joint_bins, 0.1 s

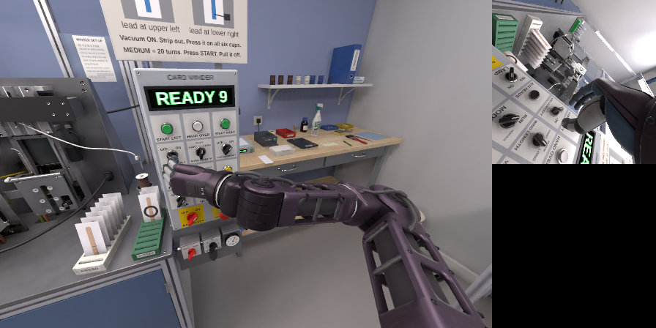R joints 90 48 -71 136 24 -54 -16, 504 -30 316, 100 -1 0, 1 100 0, 25, tips 13 21 105, 17 59 106, 3 59 105, -11 59 102, -23 61 92. Torso joints 623. Base. Head -20 26. Camera 137 -35 496, 85 -31 -44, -34 -94 0

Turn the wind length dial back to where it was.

128 128 128 128 128 128 128 81 128 128 128 128 128 128 128 128 128 128 128 128 128 128 128 128 128 121 128 128 128
